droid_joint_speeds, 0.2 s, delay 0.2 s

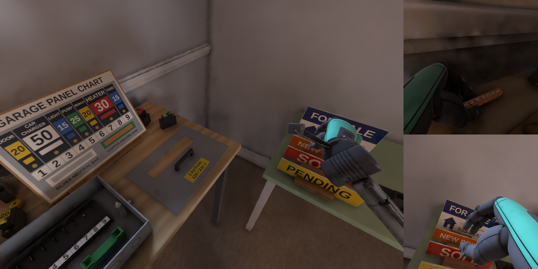R joints -5 41 0 137 -15 -79 74, 470 -361 183, 53 -17 -83, 57 -66 50, 20, tips 15 29 124, 24 64 125, 6 65 126, -10 40 66, -21 39 60. L joints 31 38 4 50 70 -42 15, 621 509 14, 46 -59 -67, -74 -67 8, 4, tips 15 -32 125, 16 -58 126, 6 -44 75, -10 -40 67, -21 -39 60. Torso joints 269. Base. Camera 129 -5 533, 73 -5 -68, -6 -100 1

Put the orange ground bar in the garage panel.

[0.00, 0.00, 0.00, 0.00, 0.00, 0.00, 0.00, 0.79, 0.000, 0.000, 0.000, 0.000, 0.000, 0.000, 0.000, 0.000, 0.000, 0.000, 0.000, 0.000, 0.000, 0.000, 0.000, -0.06, 0.03, 0.04, 0.08, -0.02, -0.03, 0.19, 1.00, 0.000, -0.002, 0.001, 0.000, 0.006, 0.001, 0.000, -0.001, -0.013, 0.000, 0.000, -0.013, 0.005, 0.000, -0.007, 0.000, 0.000, 0.000, 0.00]
